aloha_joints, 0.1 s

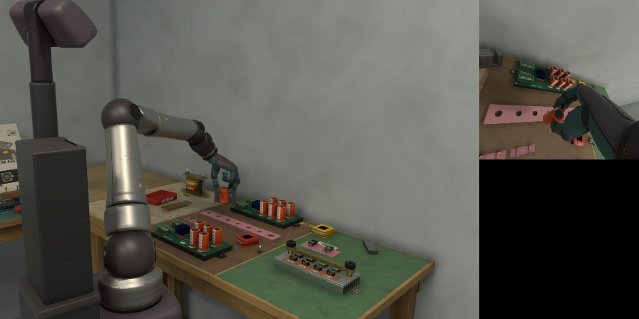R joints -69 37 -43 76 -7 54 60, 555 321 130, 0 0 -100, 93 -36 0, 22, tips 14 27 124, 24 65 125, 6 64 125, -10 41 57, -22 41 52. Torso joints 525. Base. Camera -333 -884 574, 60 77 -22, 79 -62 2
[-1.202, 0.648, -0.759, 1.320, -0.125, 0.948, 1.056, 0.23, 0.014, 0.027, 0.124, 0.024, 0.065, 0.125, 0.006, 0.064, 0.125, -0.010, 0.041, 0.057, -0.022, 0.041, 0.052, 0.525, 0.000, 0.000, 0.000]

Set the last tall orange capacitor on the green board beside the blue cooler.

[-1.111, 0.382, -0.574, 1.618, -0.127, 0.619, 0.554, 0.07, 0.017, 0.054, 0.114, 0.021, 0.050, 0.120, 0.005, 0.052, 0.120, -0.010, 0.041, 0.057, -0.022, 0.042, 0.051, 0.525, 0.000, 0.000, 0.000]
